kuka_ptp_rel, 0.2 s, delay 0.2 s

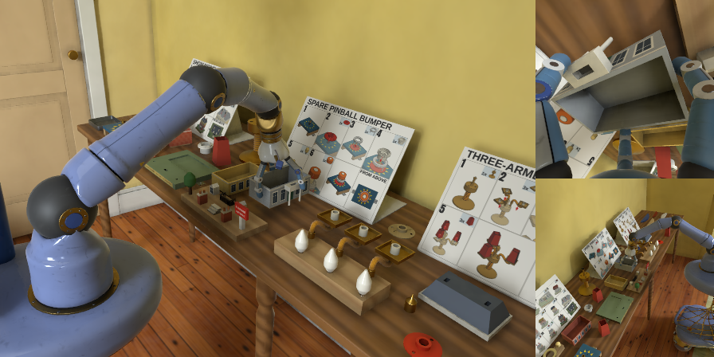R joints -12 55 26 65 -31 54 -90, 678 265 100, 20 4 -98, -66 75 -10, 129, tips 0 -76 147, 59 34 149, -64 38 147. Torso joints 534. Base. Camera 66 -760 701, 44 78 -44, 88 -47 4

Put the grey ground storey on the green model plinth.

PTP_REL {A1 0.00, A2 -0.25, A3 0.06, A4 0.11, A5 0.07, A6 0.16, A7 0.02}
GRIP(114.4)
SET_index({index_x 1.4, index_y 0.0, index_z 0.3})
SET_middle({middle_x 0.7, middle_y -1.2, middle_z -0.7})
